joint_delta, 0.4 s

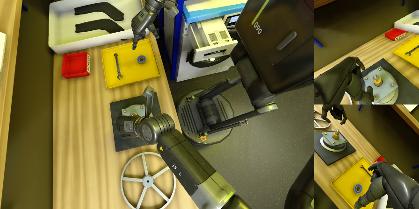R joints 73 75 -86 133 49 -59 53, 384 -249 188, 0 0 -100, 97 26 0, 72, tips 15 -12 123, 15 105 124, 6 43 75, -10 40 66, -22 39 60. L joints 87 39 -108 102 48 -41 82, 514 72 153, -3 -30 -95, -99 17 -3, 35, tips 15 -13 111, 15 -81 112, 6 -43 74, -10 -40 66, -22 -39 59. Torso joints 369. Base. Camera 412 222 710, -2 -31 -95, -97 23 -6

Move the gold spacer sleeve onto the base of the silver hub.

R500500500500499500500500t500500500i501500500m500501500r500500500l500500501 L469456510471473495516501t500500500i500499501m500500500r500500500l500500499
